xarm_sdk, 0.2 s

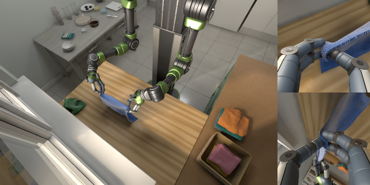R 570 -155 1003, 34 61 -72, -82 -19 -54, 0, tips 0 -6 142, 12 6 144, -12 7 144. L 565 82 996, 67 -32 -67, -50 -86 -9, 0, tips 0 7 142, 12 -6 144, -12 -4 144. Base. Camera 820 407 1833, -40 -35 -85, -57 82 -7
right.set_servo_cartesian([569.5, -154.7, 1002.9, -143.1, 25.4, -58.8])
right.set_gripper_position(0)
right.move_thumb(0.0, -5.6, 141.6)
right.move_index(11.5, 6.4, 144.4)
right.move_middle(-11.5, 6.6, 144.1)
left.set_servo_cartesian([565.2, 81.6, 995.7, -172.7, -47.7, -35.3])
left.set_gripper_position(0)
left.move_thumb(0.0, 7.1, 142.1)
left.move_index(11.5, -5.9, 144.4)
left.move_middle(-11.5, -4.2, 144.0)
base.move(0.0, 0.0, 0.0)

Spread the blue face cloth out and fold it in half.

right.set_servo_cartesian([582.0, -154.9, 993.1, -143.1, 25.4, -58.9])
right.move_thumb(0.0, 7.9, 133.8)
right.move_index(11.5, -4.3, 139.2)
right.move_middle(-11.5, -4.2, 139.0)
left.set_servo_cartesian([578.9, 81.5, 985.8, -173.4, -46.6, -35.3])
left.move_thumb(0.0, -6.5, 134.5)
left.move_index(11.5, 5.2, 138.9)
left.move_middle(-11.5, 5.8, 139.1)
